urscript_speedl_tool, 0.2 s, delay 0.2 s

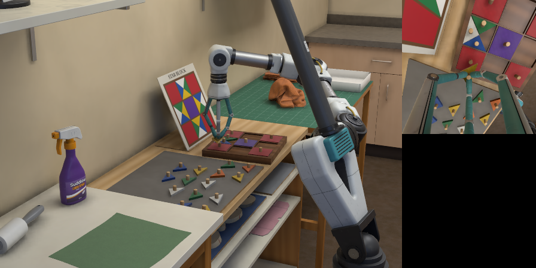R 63 747 2210, 0 100 -1, 85 0 -53, 7, tips 0 -11 199, 8 5 199, -8 5 199. Base. Camera 1590, 0 32 95, 100 0 0

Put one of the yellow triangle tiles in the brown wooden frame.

speedl(in_tool([0.153, 0.002, 0.059, 0.00, 0.00, 0.00]), a=5)
rq_move(255)
set_thumb([0.000, 0.000, 0.000])
set_index([0.000, 0.000, 0.000])
set_middle([0.000, 0.000, 0.000])
set_base([0.000, 0.000, 0.00])
